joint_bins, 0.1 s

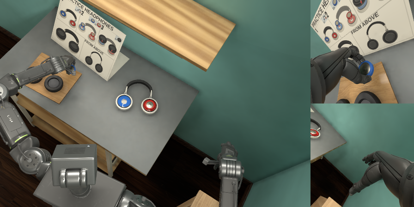R joints 35 114 -15 117 106 -65 20, 401 -414 1188, 0 0 -100, 100 0 0, 81, tips 13 -10 103, 18 89 104, 3 90 105, -11 90 102, -24 88 86. L joints 103 67 -119 92 64 -45 52, 580 409 944, 0 0 -100, -97 -23 0, 42, tips 13 -11 104, 20 -66 105, 5 -66 105, -8 -33 49, -18 -34 43. Torso joints 728. Base. Camera -41 -186 2341, 42 8 -91, 41 -90 11

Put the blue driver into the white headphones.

128 128 128 128 128 128 128 255 128 128 128 128 128 128 128 128 128 128 128 128 128 128 128 127 124 131 134 126 127 128 86 128 128 128 128 128 128 128 128 128 128 128 128 128 128 128 128 128 128 128
